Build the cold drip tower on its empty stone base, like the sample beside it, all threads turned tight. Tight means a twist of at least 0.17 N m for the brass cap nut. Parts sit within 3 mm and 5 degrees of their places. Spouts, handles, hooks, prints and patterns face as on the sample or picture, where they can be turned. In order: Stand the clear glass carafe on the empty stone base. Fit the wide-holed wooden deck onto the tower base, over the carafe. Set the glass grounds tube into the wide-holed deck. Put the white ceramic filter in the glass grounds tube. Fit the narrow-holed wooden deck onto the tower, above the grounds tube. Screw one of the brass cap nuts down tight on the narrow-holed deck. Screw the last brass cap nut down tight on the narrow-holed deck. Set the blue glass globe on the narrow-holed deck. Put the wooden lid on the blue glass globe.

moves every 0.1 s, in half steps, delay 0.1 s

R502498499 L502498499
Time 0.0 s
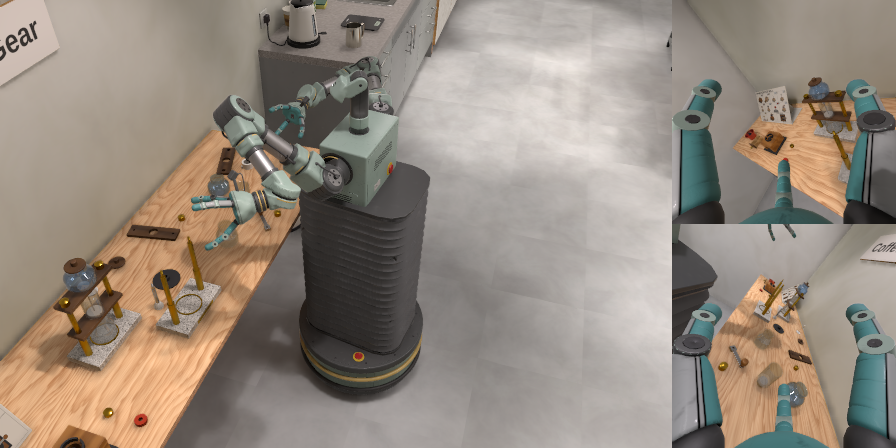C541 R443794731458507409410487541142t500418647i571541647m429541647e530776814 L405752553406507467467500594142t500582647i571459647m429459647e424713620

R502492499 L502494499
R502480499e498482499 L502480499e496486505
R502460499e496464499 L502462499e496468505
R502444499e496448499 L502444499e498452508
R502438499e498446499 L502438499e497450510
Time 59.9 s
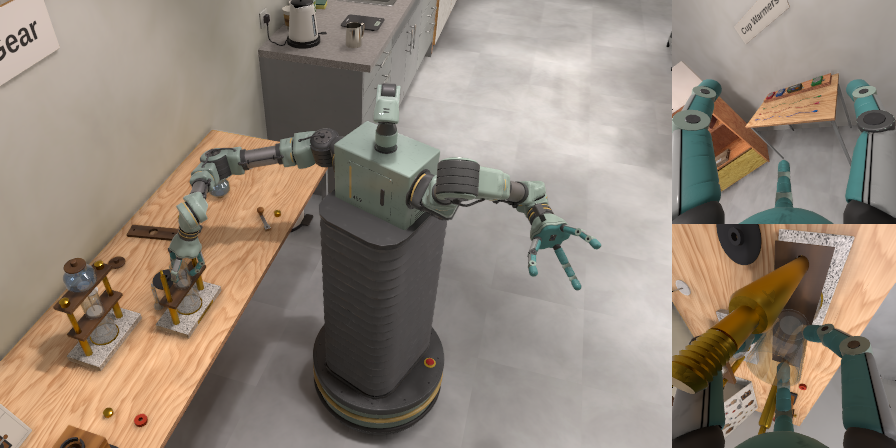C541 R374825573470595491570515431056t500463647i530517647m467518647e398775648 L628734486513507401401500487142t500582647i571459647m429459647e566695518

Rt500492500i509505500m493504500
Rt500493500m495504500
hold
hold
hold
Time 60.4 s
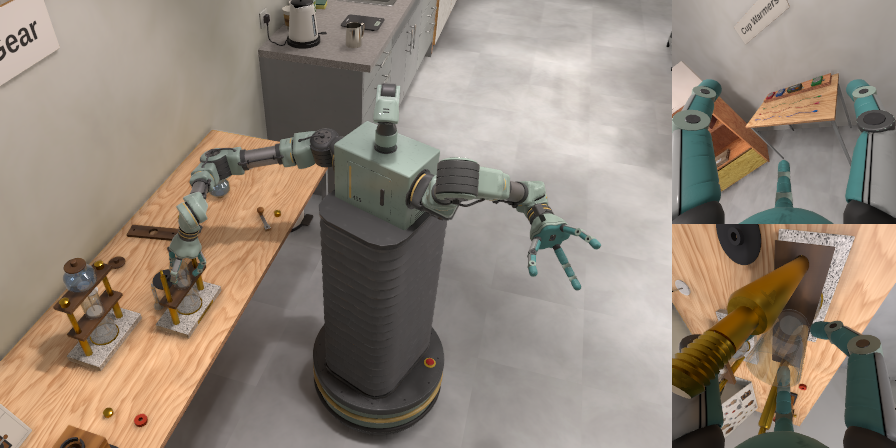C541 R374825573470595491570515431071t500456647i537521647m463521647e398775648 L627734486513507401401500487142t500582647i571459647m429459647e566695518

R501494502
R501490502
R503476503
R505458504
R507432504500502500500t500508500i492496500m507496500
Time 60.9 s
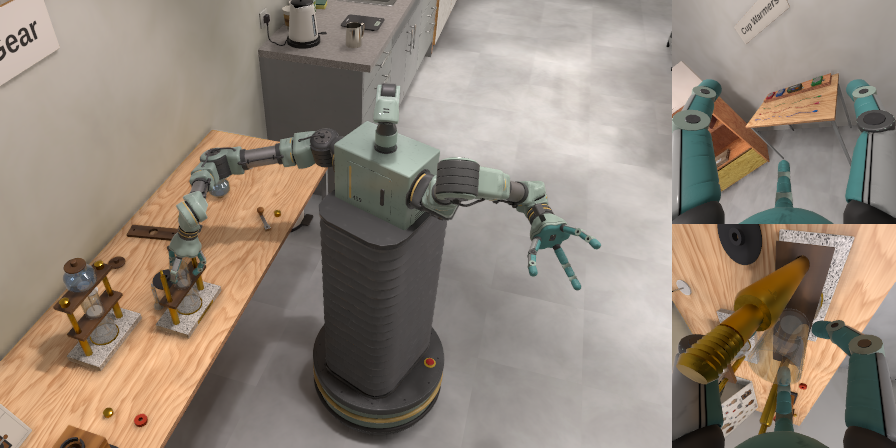C541 R374823573470595491570515431072t500456647i538522647m462522647e398774648 L627734486513507401401500487142t500582647i571459647m429459647e566695518

R508404509t500512500i489494500m510494500
R498388522500508500500t500512500i489494500m510494500
R477386543500512500500t500512500i489493500m510494500
R451410567500520500500t500502500i497498499m502499500
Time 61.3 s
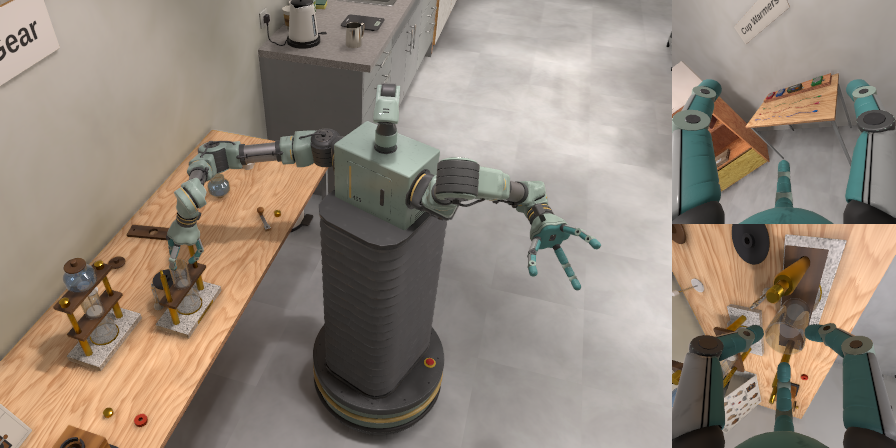C541 R374807575470595492568515429049t500468647i528516647m472516647e397764649 L628734486513507401401500487142t500582647i571459647m429459647e566695518

R429444585500524500500t500506498i492495497m508496498
R418476599500526500500t500504500i496498500m504497500
R415492604500526500500t500505499i494497499m505497499
R419496609500526500500t500500501i500500501m501499501
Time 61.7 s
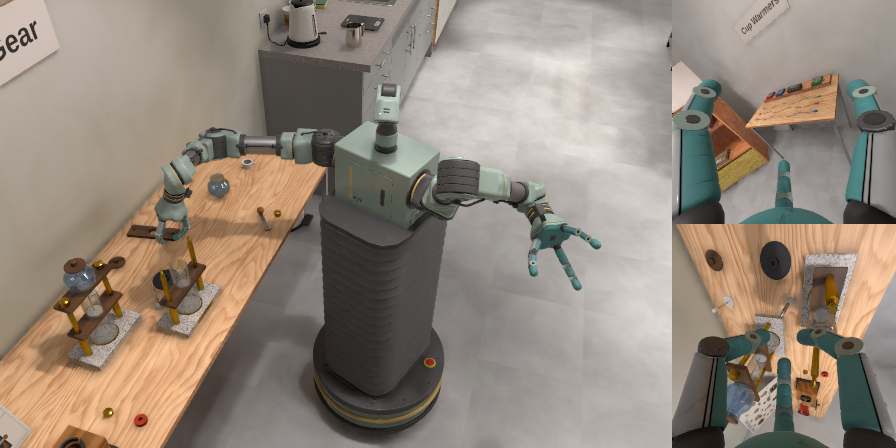C541 R361797590469595496558515420034t500475646i521512646m478512646e397760659 L628734486513507401401500487142t500582647i571459647m429459647e566695518

R426496614500526500500t500502500i497498499m503498499
R435496618500526500500t500506498i492495497m509495497
R443498621502526501500t500501500i498499500m502499500
R448498624501528502500t500498501i504502502m497502502
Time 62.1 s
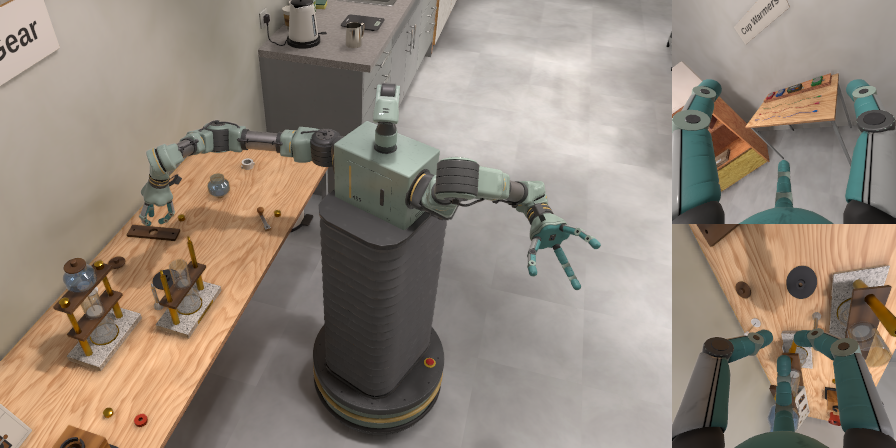C541 R348797610470595501544515411022t500479645i516509644m484509645e399760670 L627734486513507401401500487142t500582647i571459647m429459647e566695518

R456498627501528502500m495503502
R463496631499526502500i504502501
R470496633500526500500
R479496634500526500500
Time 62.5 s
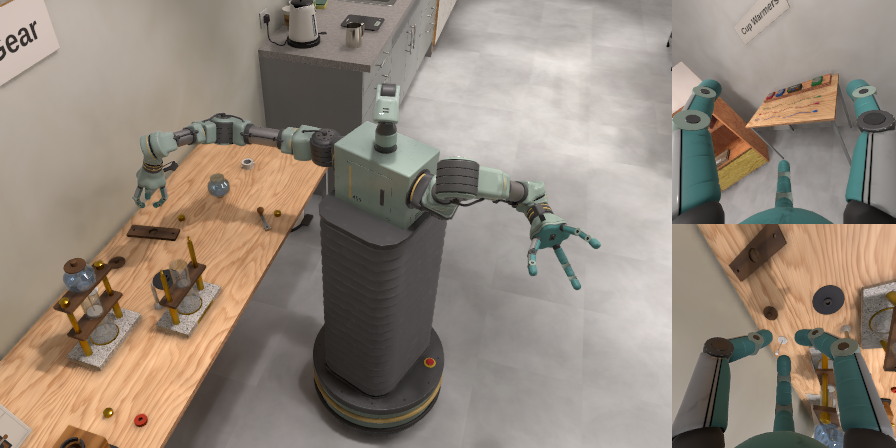C541 R339797633470595506529515405032t500476647i521512647m480512647e403760682 L627734486513507401401500487142t500582647i571459647m429459647e566695518

R485500633500526500500
R491516620500522500500
R495542601502516501500
R496558568502510501500
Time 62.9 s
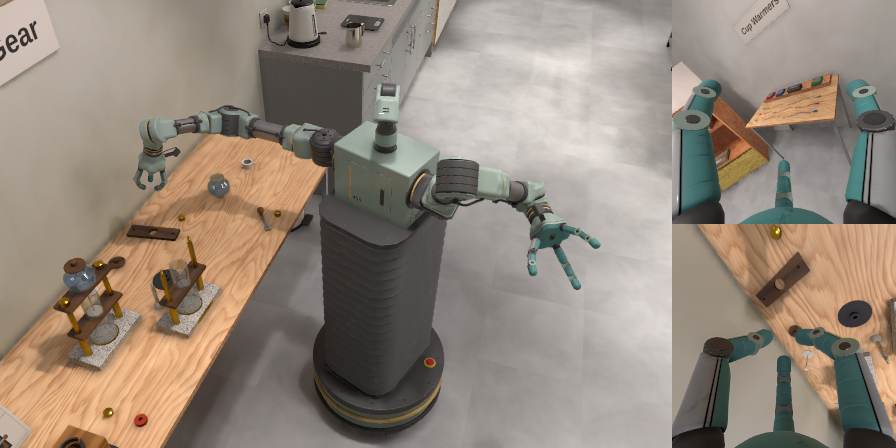C541 R336799656471595510514515402032t500476647i521512647m479512647e408760693 L627734486513507401401500487142t500582647i571459647m429459647e566695518

R500554535
R502534513
R504514501
hold
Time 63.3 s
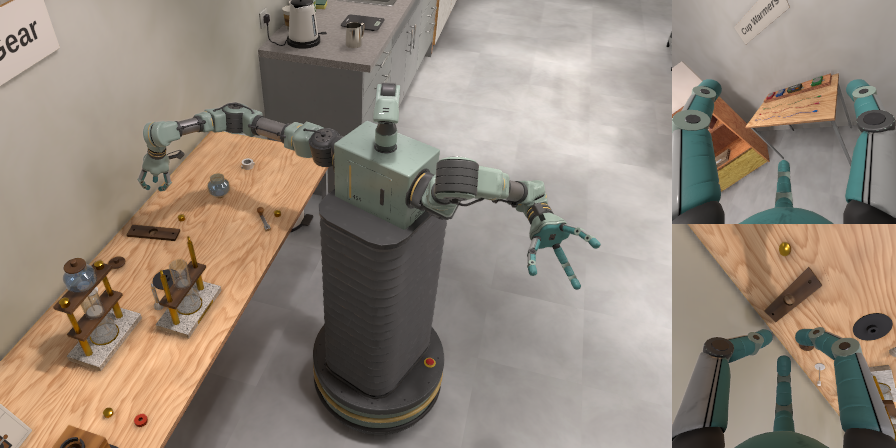C541 R335808662472595512511516402032t500476647i521512647m479512647e410761696 L627734486513507401401500487142t500582647i571459647m429459647e566695518

hold
hold
hold
hold
B501497503
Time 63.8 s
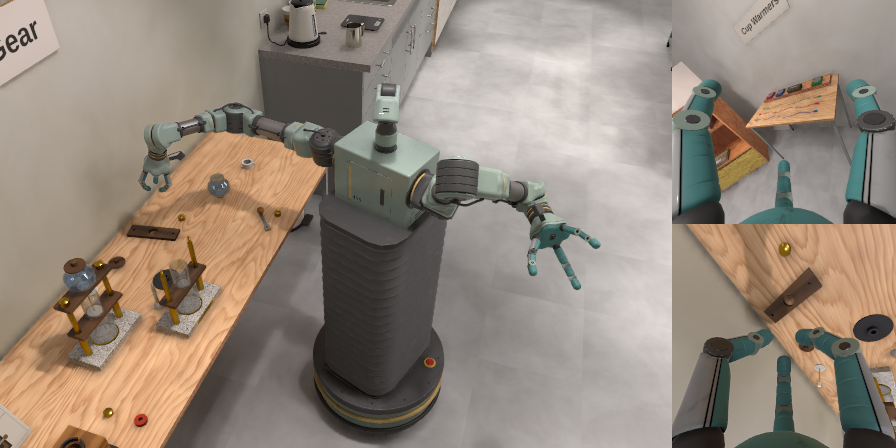C541 R336809662472595512511516402032t500476647i521512647m479512647e410761696 L627734486513507401401500487142t500582647i571459647m429459647e566695518

B506488514
B513475528
B520462543
B525452554
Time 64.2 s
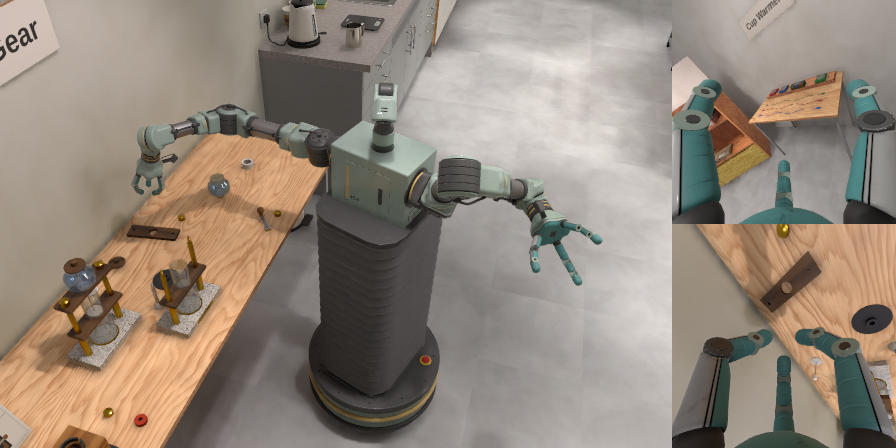C541 R326807650470595510518516403032t500476647i521512647m479512647e395761688 L629735494520508402402500480142t500582647i571459647m429459647e563695522

B529446562
B530443565
B530444564
B527449560
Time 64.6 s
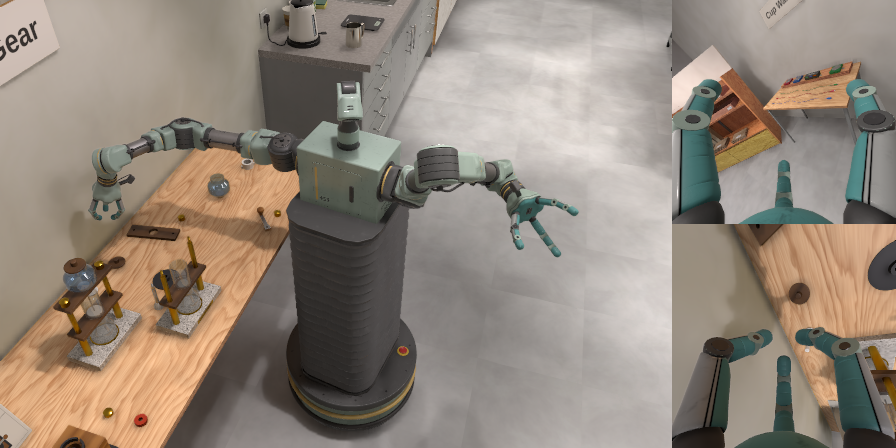C541 R297809616470595505535515408032t500476647i521512647m479512647e361761666 L622733516537507407407501463142t500582647i571459647m429459647e555695532

B523457551
B517467538
B510480523
hold
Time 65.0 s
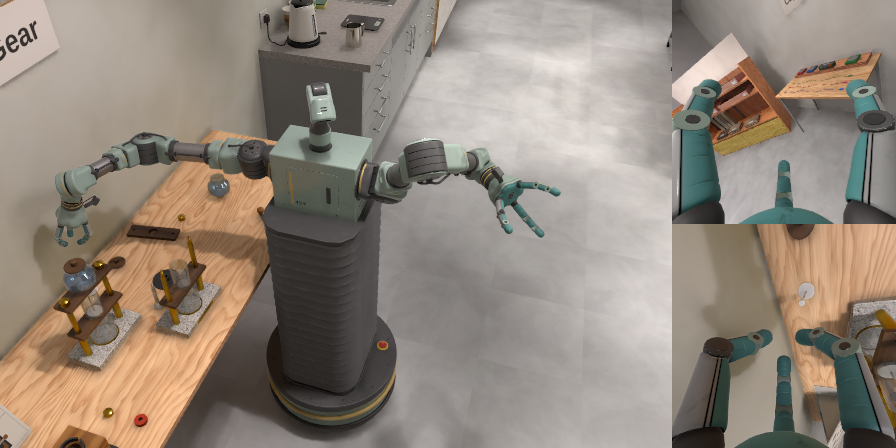C541 R283809591470595501545516412032t500476647i521512647m479512647e341761649 L618734529547507412412501452142t500582647i571459647m429459647e551695538

hold
hold
hold
hold
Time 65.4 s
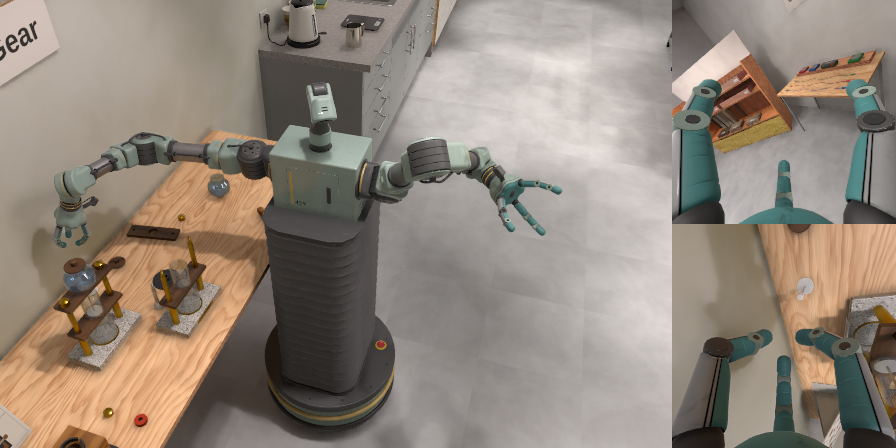C541 R285807592469595501545516412032t500476647i521512647m479512647e342761649 L621735531548507412412500452142t500582647i571459647m429459647e551695538

hold
hold
hold
hold
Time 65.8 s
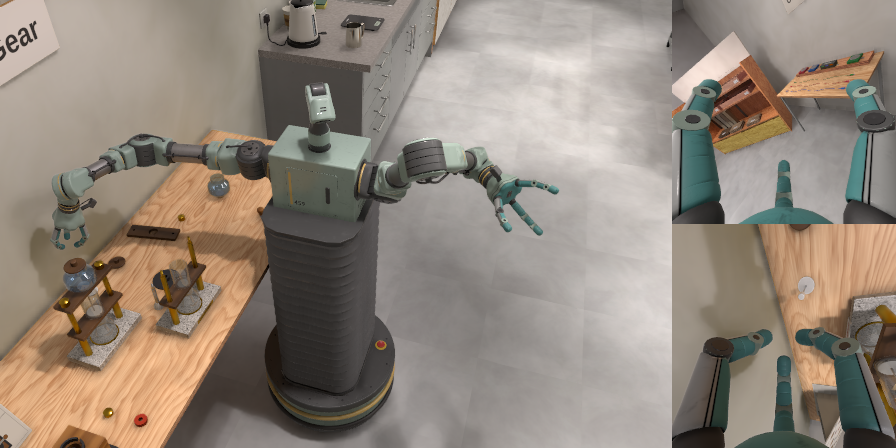C541 R284809591469595501545516412032t500476647i521512647m479512647e341761649 L619734530548507412412501452142t500582647i571459647m429459647e550695538

hold
hold
hold
R499510502501502498500
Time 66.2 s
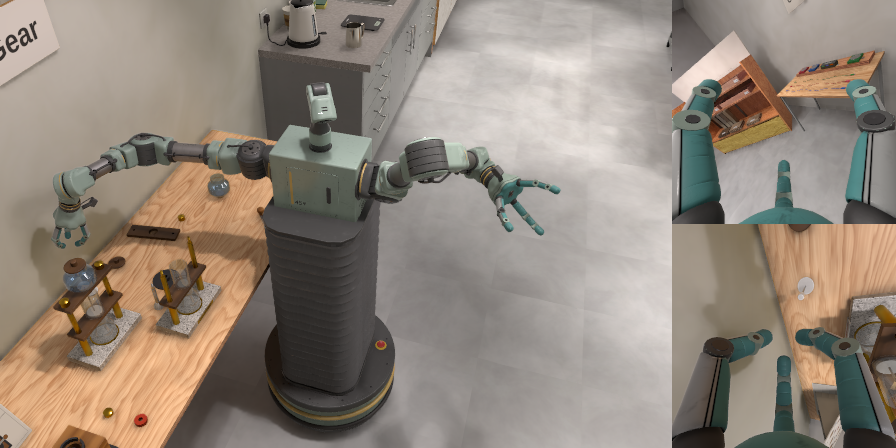C541 R284808591469595501545516412032t500476647i521512647m479512647e341761649 L619734530548507412412500452142t500582647i571459647m429459647e550695538

R501522504499504496500
R500542506497510489500
R498556506494514484500
R498570508494520477500
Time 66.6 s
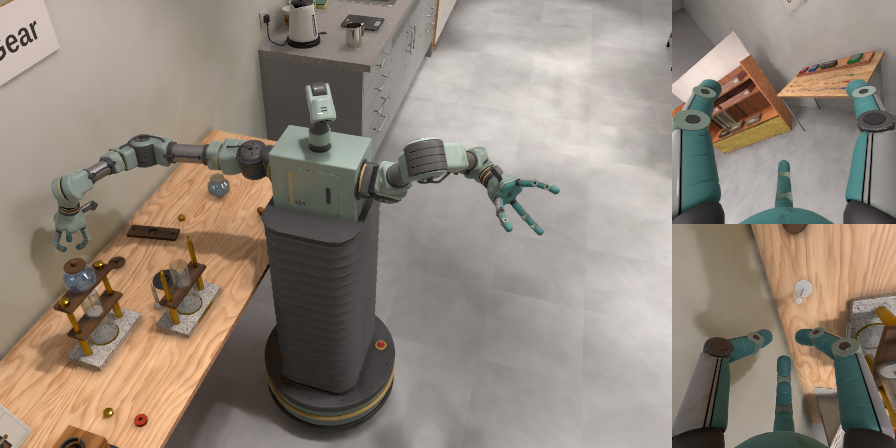C541 R284814592473596501543513411032t500476647i521512647m479512647e341761648 L619734530548507412412500452142t500582647i571459647m429459647e550695538

R496576505493522473500
R496580505494524471500
R497578503495524474500
R501572504496520478500
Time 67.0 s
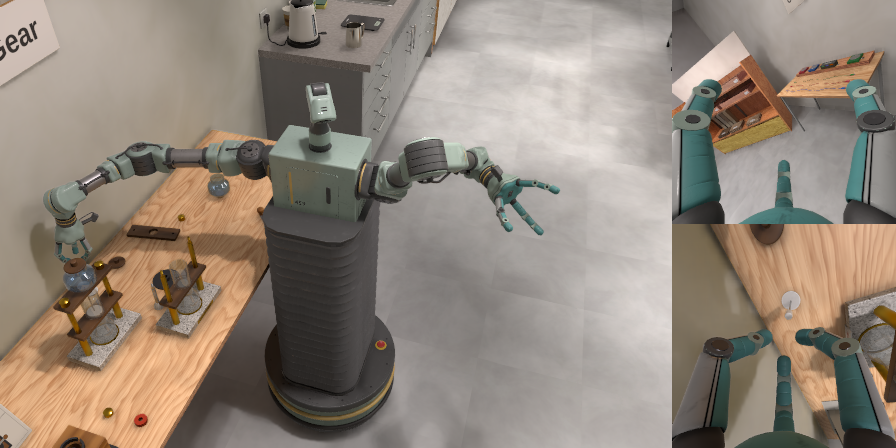C541 R283830593492600500530503405032t500476647i521512647m479512647e340766640 L619734530548507412412500452142t500582647i571459647m429459647e550695538

R501560502499516483500
R503540503
R502522501499504496500
hold
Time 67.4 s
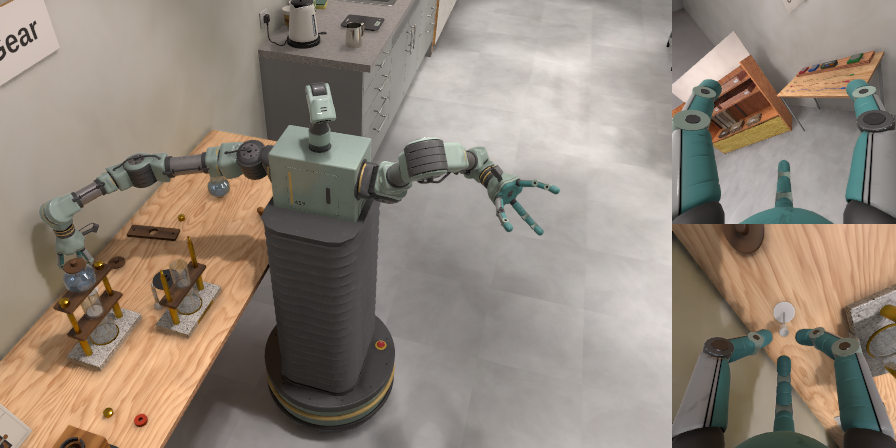C541 R283839593500600500523500403032t500476647i521512647m479512647e340770633 L619734530548507412412500452142t500582647i571459647m429459647e550695538

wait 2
R504496501
hold
R504500501
R504506501
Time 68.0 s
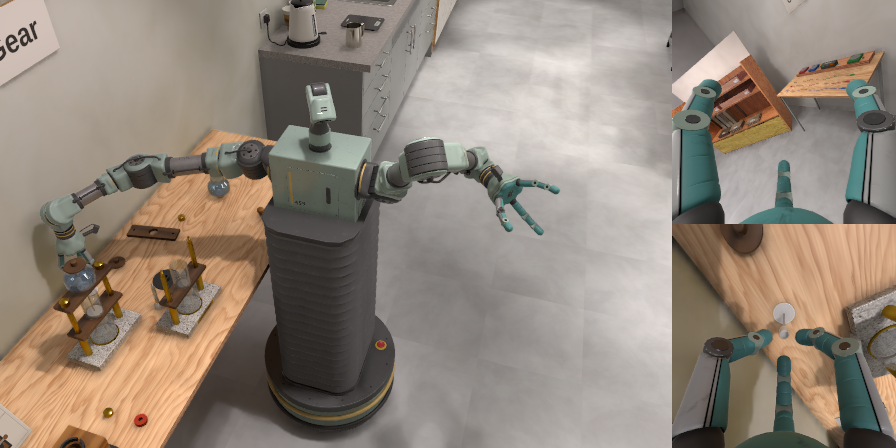C541 R283840593500600500523500403032t500476647i521512647m479512647e341771633 L619734530548507412412500452142t500582647i571459647m429459647e550695538

R504516501
R503526503
R503530503
R503528503
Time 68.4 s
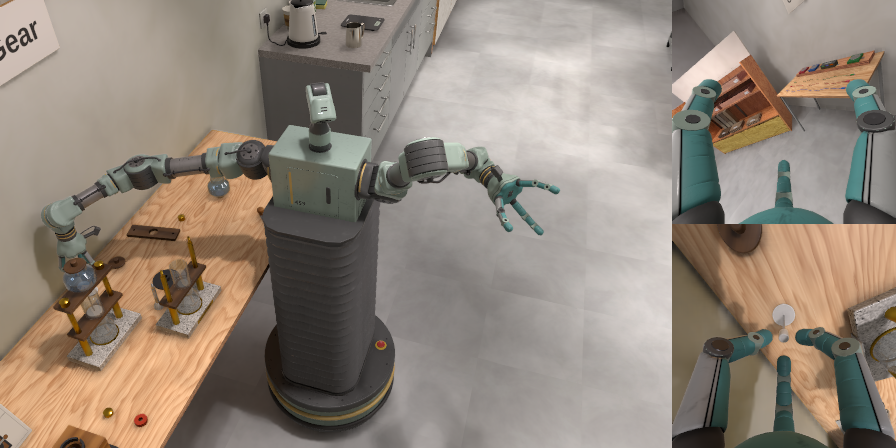C541 R283843593500600500523500403032t500476647i521512647m479512647e341772632 L619734530548507412412500452142t500582647i571459647m429459647e550695538

R504520501
R504510501
R502504501
hold
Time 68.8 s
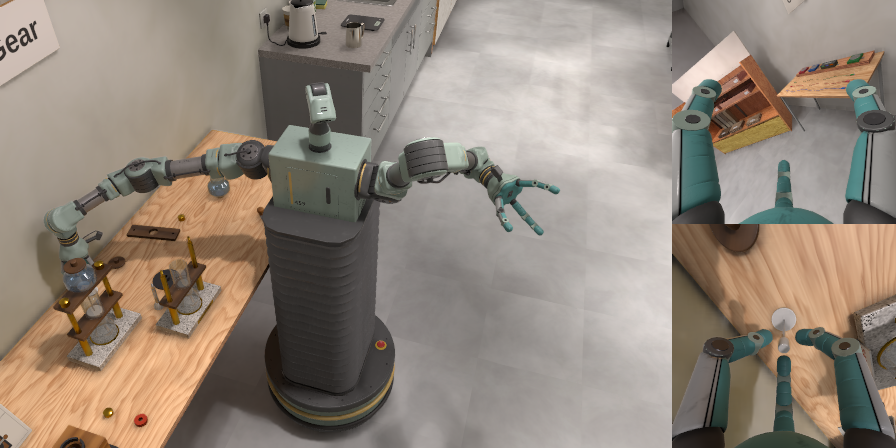C541 R284847593500600500523500403032t500476647i521512647m479512647e341774632 L619734530548507412412500452142t500582647i571459647m429459647e550695538

hold
hold
Rt500505500i495498500m504498500
hold
Rt500505500i495498500m504498500
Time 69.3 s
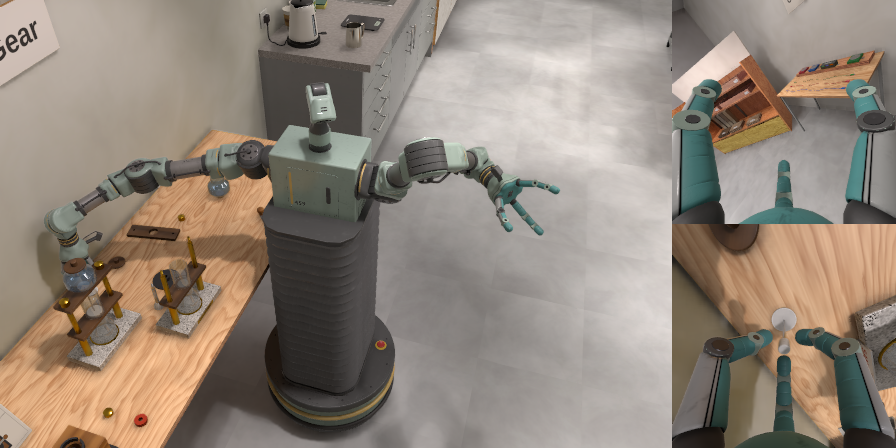C541 R283848593500600500523500403028t500479647i519511647m481511647e341774631 L619734530548507412412500452142t500582647i571459647m429459647e550695538

Rt500505500i495497500m505497500
Rt500505500i496497500
Rt500505500i495497500m505497500
Rt500505500i495497500m505497500
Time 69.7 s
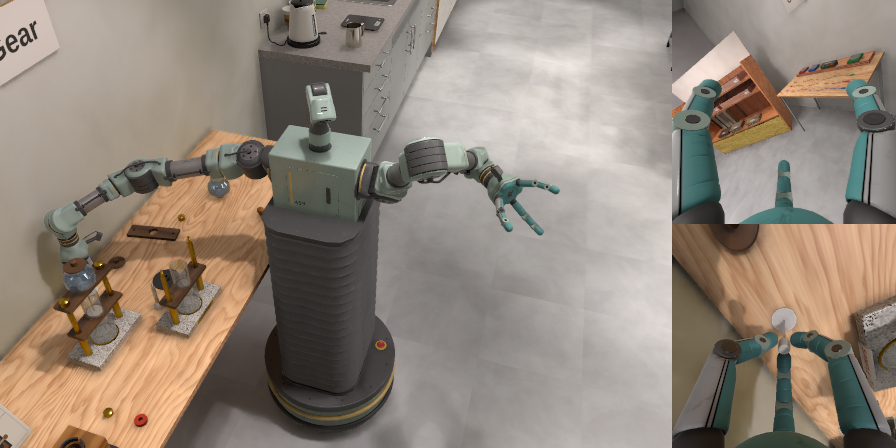C541 R283848593500600500523500403016t500485647i513508647m486508647e341774631 L619734530548507412412500452142t500582647i571459647m429459647e550695538

Rt500505500i495497500m505497500
Rt500501499i498499499m502499499
R504496501t500504497i494496496m506497496
Rt500507496i490494494m510494494
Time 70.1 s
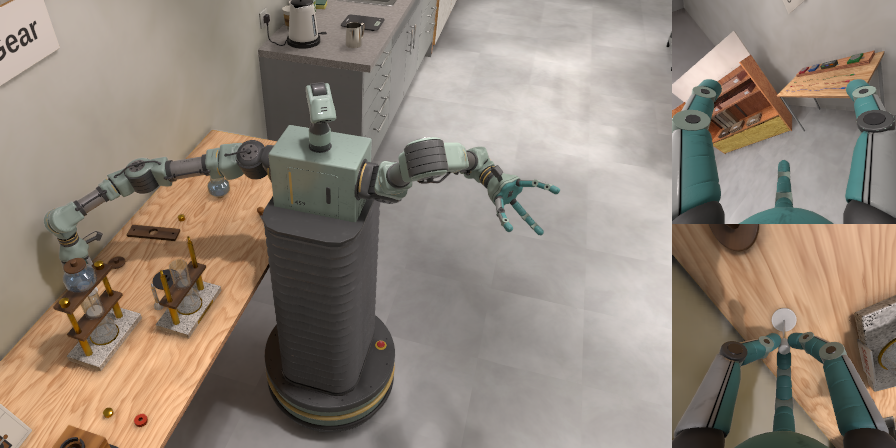C541 R283848593500600500523500403011t500487647i512507648m488507647e341774631 L619734530548507412412500452142t500582647i571459647m429459647e550695538

Rt500509495i488493492m511493493
Rt500509496i489493493m511494494
hold
hold
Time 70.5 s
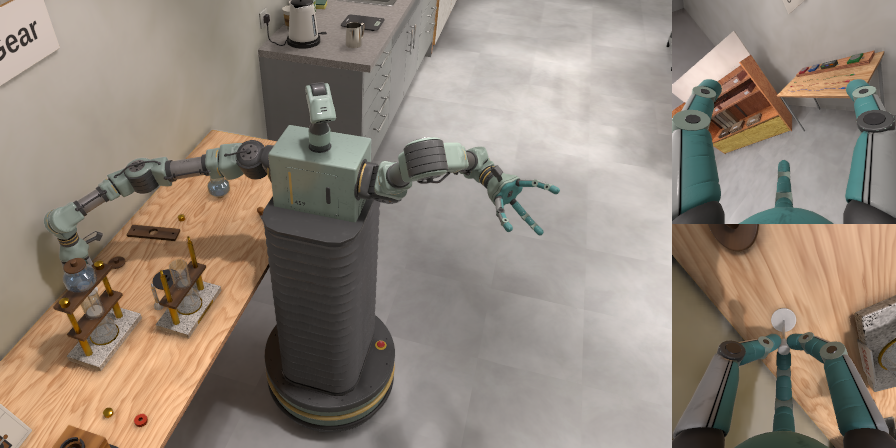C541 R283848593500600500523500403009t500487646i511506646m489506646e341774632 L619734530548507412412500452142t500582647i571459647m429459647e550695538

hold
hold
hold
R504494501
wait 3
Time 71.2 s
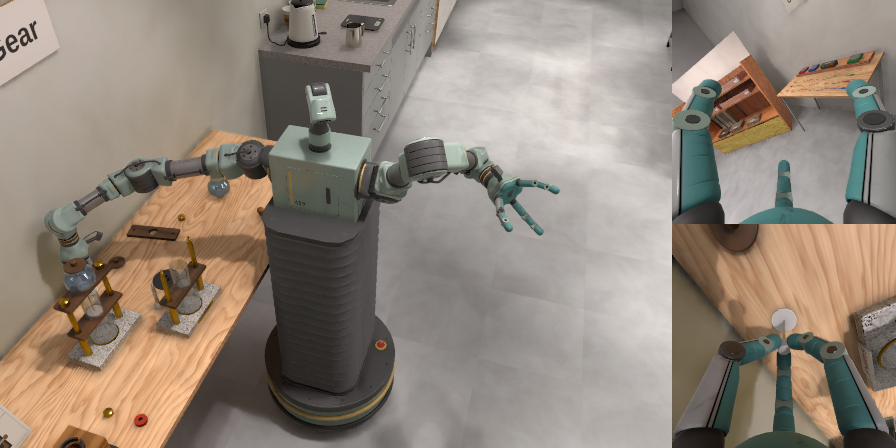C541 R284847593500600500523500403009t500488646i511506646m489506646e341774632 L619734530548507412412500452142t500582647i571459647m429459647e550695538

R504490501
R504484501
R504468501
R504452501500498500500
R511424499500492500500
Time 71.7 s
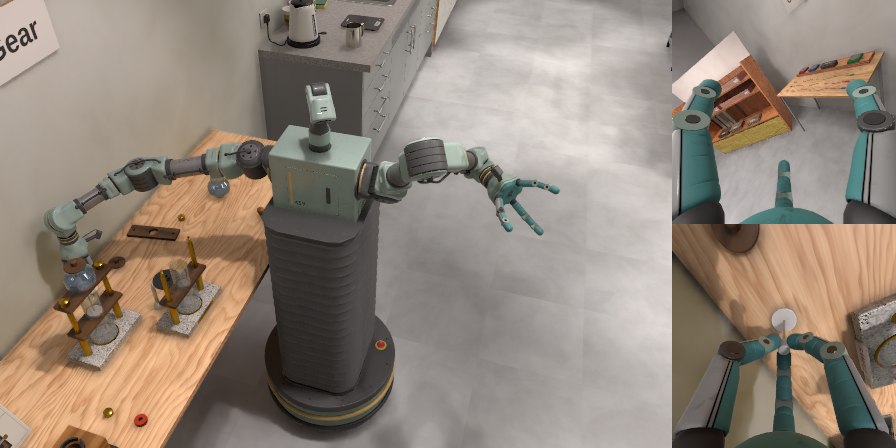C541 R284843593500600500523500403009t500488646i511506646m489506646e341772633 L619734530548507412412500452142t500582647i571459647m429459647e550695538

R522402496500484500500
R540388491500474500500
R558390488500466500500
R579404482500460500500
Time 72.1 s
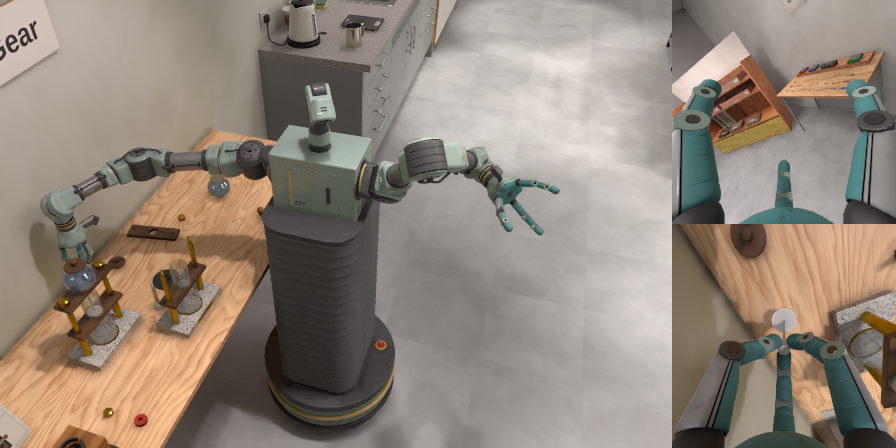C541 R289826591500600500536500407009t500488646i511506646m489506646e340765641 L619734530548507412412500452142t500582647i571459647m429459647e550695538

R594418480500456500500
R605434477500456500500
R612442475501456498500
R614446474501456498500
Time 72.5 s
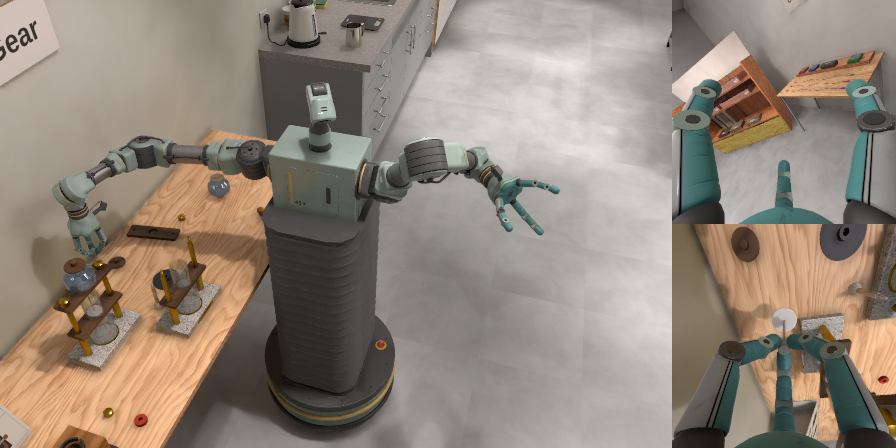C541 R306813588499600500560501420009t500488646i511506646m489506646e341761649 L619734530548507412412500452142t500582647i571459647m429459647e550695538

R614448474501456498500
R614448474501456498500
R616448474501456498500
R617448472501456498500
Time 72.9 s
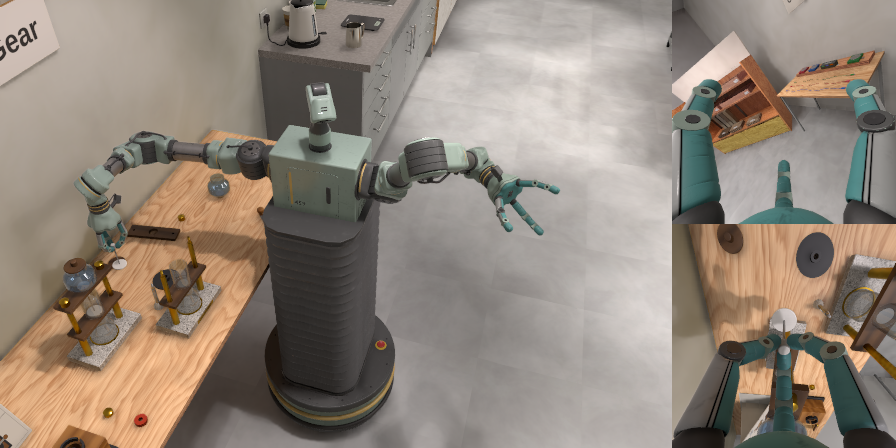C541 R324806584499600500577501436009t500488646i511506646m489506646e342760651 L619734530548507412412500452142t500582647i571459647m429459647e550695538

R614448474501456498500
R614448474501456498500
R614448474501456498500e494488452 Le497502497
R614448474501456498500
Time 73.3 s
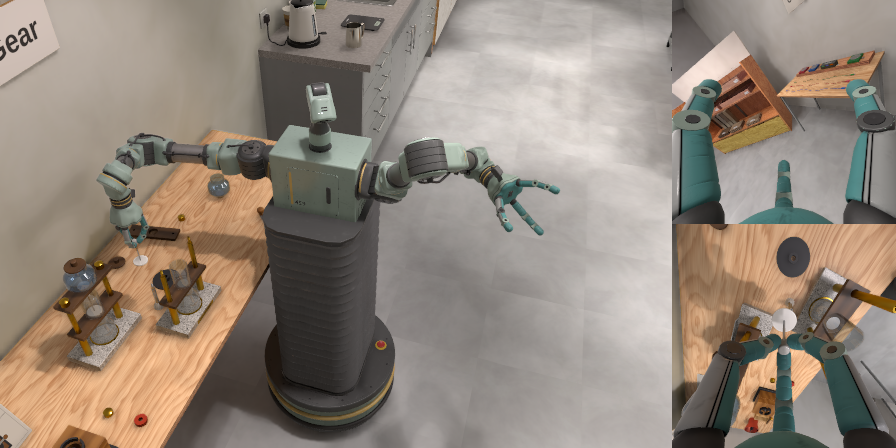C541 R344797579499600500591501459009t500488646i511506646m489506646e341760647 L619734530548507412412500452142t500582647i571459647m429459647e550695538

R614448474501458498500
R614452474501462498500e499460433
R609462476501470498500e503450436
R584492484500482500500e501470454
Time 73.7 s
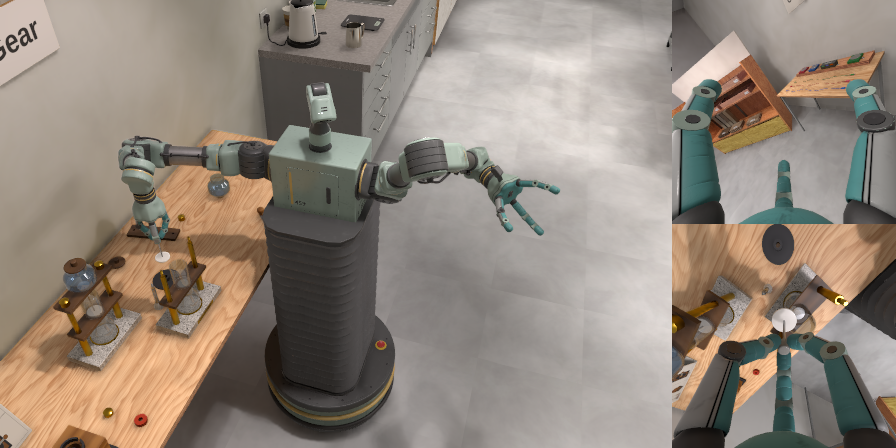C541 R366788573499600500599501485009t500488646i511506646m489506646e340753634 L619734530548507412412500452142t500582647i571459647m429459647e550695538

R555522491500490500500e501498469
R526534497
R508526500
R502512501
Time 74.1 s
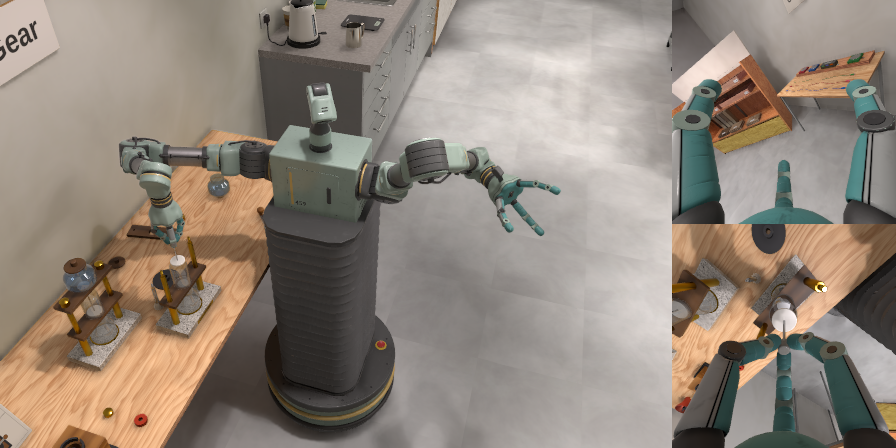C541 R373792572499600501599501490009t500488646i511506646m489506646e340753630 L620734530548507412412500452142t500582647i571459647m429459647e550695538

hold
hold
hold
R501496502
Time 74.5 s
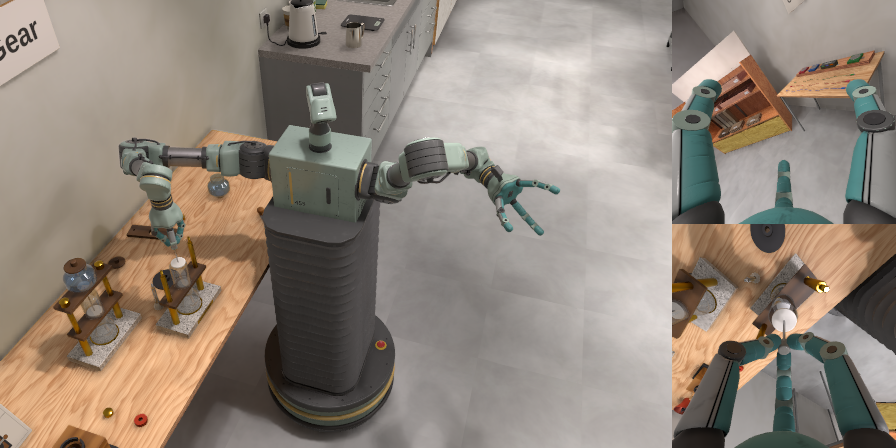C541 R373793572499600500599501490009t500488646i511506646m489506646e340754630 L619734530548507412412500452142t500582647i571459647m429459647e550695538

R499498502
R499500504
R498502501
R499508502
R499514502
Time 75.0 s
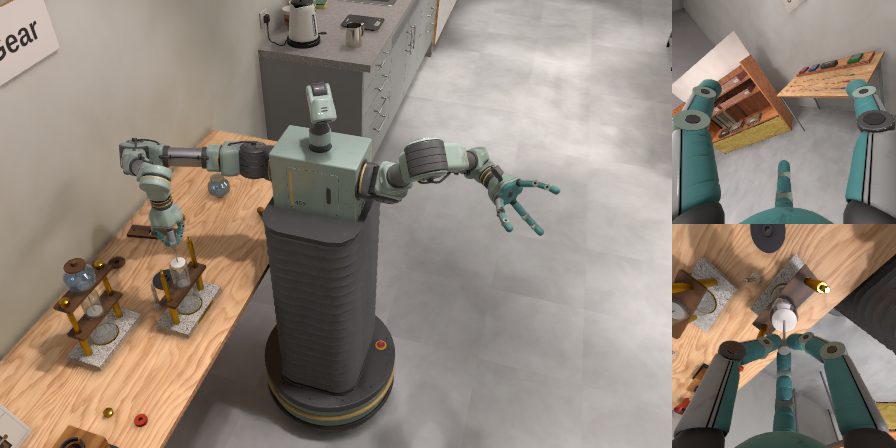C541 R373793572499600500599501490009t500488646i511506646m489506646e340754631 L619734530548507412412500452142t500582647i571459647m429459647e550695538

R501522502
R501530502
R501542502i490493494m510494494
R501552502
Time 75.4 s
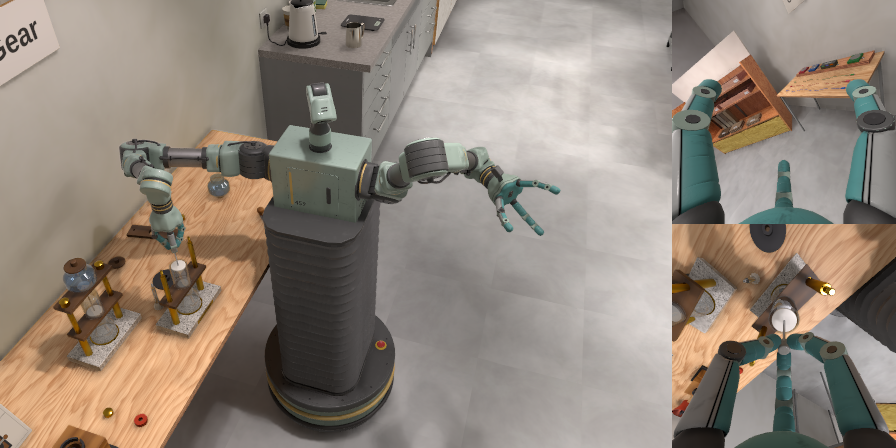C541 R373798572499600500599501490009t500488646i511506646m489506646e340757632 L619734530548507412412500452142t500582647i571459647m429459647e550695538

R501556502
R501554502
R501546502
R503538503
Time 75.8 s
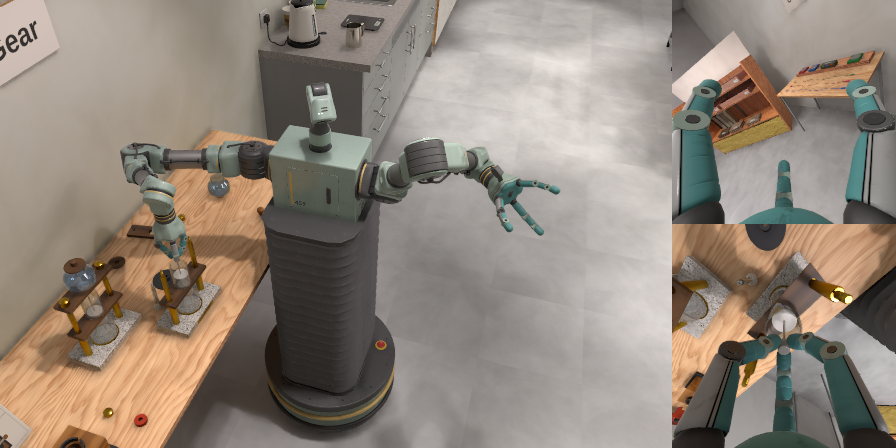C541 R373808572499600500599501490009t500488646i511506646m489506646e340761633 L619734530548507412412500452142t500582647i571459647m429459647e550695538

R504528501
R502520501
R502510501
R501504502
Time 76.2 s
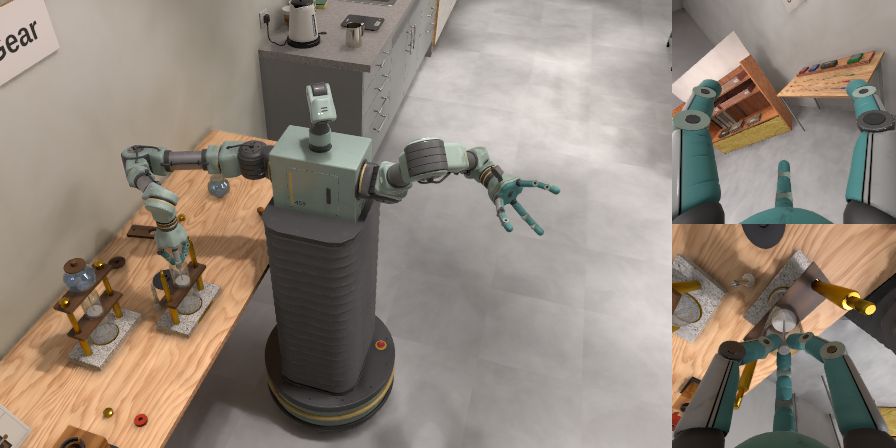C541 R373814572499600500599501490009t500488646i511506646m489506646e340762633 L619734530548507412412500452142t500582647i571459647m429459647e550695538

R501500502
hold
hold
hold
hold
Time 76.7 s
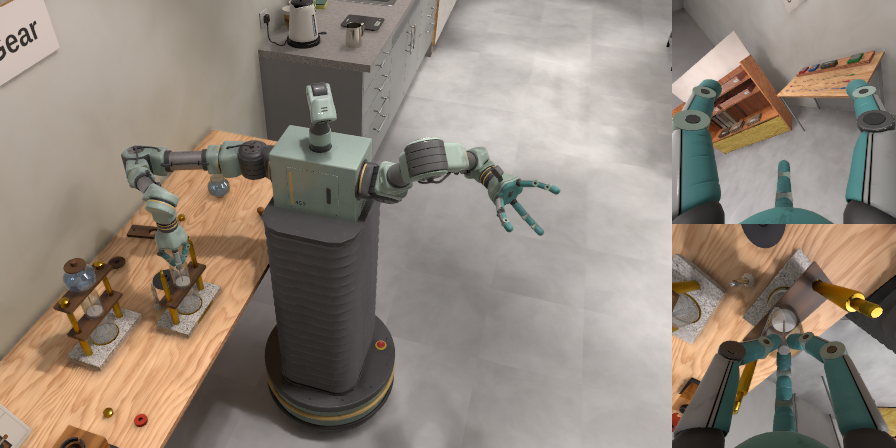C541 R373814572499600500599501490009t500488646i511506646m489506646e340762633 L620734530548507412412500452142t500582647i571459647m429459647e550695538

R499500502
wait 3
Rt500505498i495496498m505497498
Rt500501500i499500500m501500500 L501498502
Rt500498500i501501500m499501500
R501502502t500497500i502501500m498501500
Rt500496499i503502499m497502499
Rt500493500i507504500m493504500
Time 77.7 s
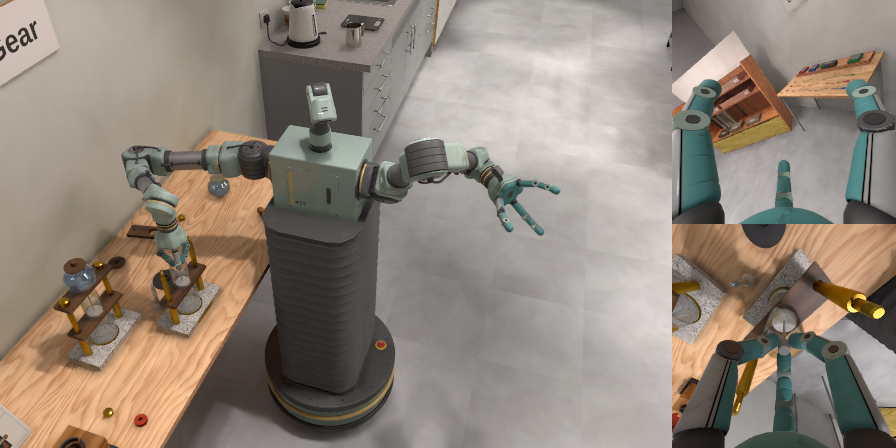C541 R373815572499600500599501490015t500484646i513508647m487508646e340763634 L620734530548507412412500452142t500582647i571459647m429459647e550695538

hold
hold
Rt500497501
Rt500497501i504502501m496502501
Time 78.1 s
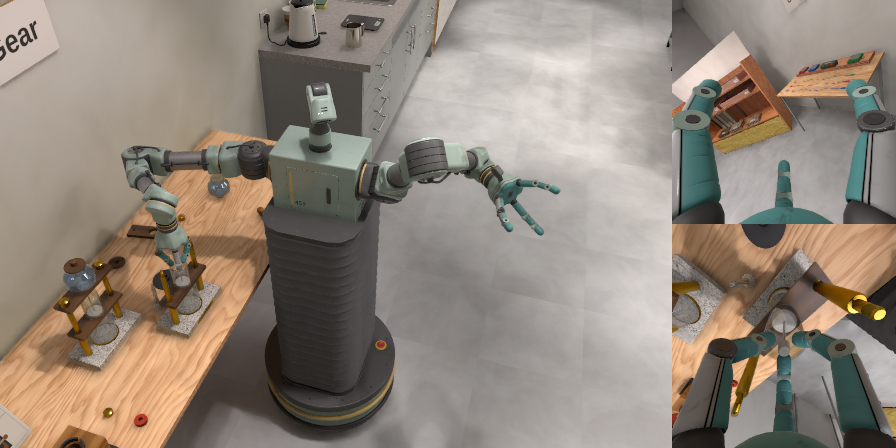C541 R373815572499600500599501490024t500479646i517510646m483510646e340763634 L620734530548507412412500452142t500582647i571459647m429459647e550695538

Rt500497501
Rt500497501i504502501
Rt500496501i504503501m496503502
hold
Ri505503502m495503502
Rt500496501
R499498502
R499492502m495503502
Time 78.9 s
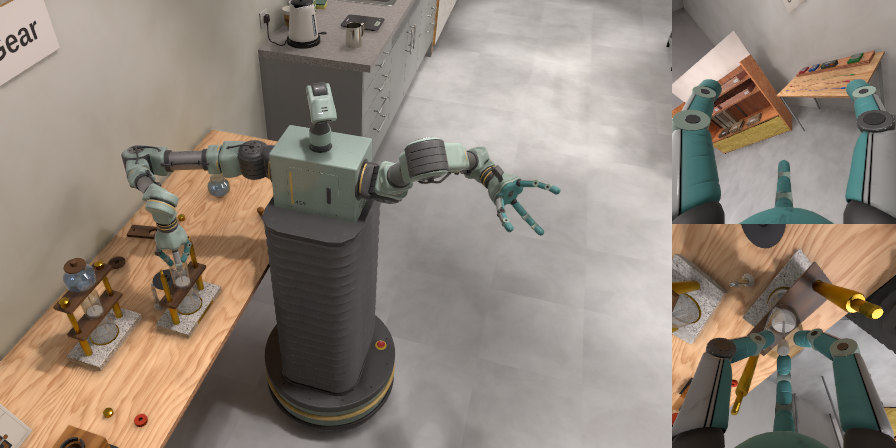C541 R373814572499600500599501490027t500478646i519511646m482510646e340762634 L620734530548507412412500452142t500582647i571459647m429459647e550695538

R501480502t500487500i513507501m487508501
R501462502t500476500i521512500m478513500
R490448512500506500500t500475499i523513499m474515498
R470444529500512500500t500478500i520512499m479512499
